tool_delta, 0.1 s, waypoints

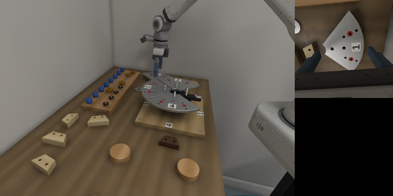R 72 325 840, 0 100 0, 23 0 97, 110. Base. Camera 388, 3 51 86, 100 -6 0

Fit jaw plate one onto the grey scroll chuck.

R500501526500499500500 B499500500
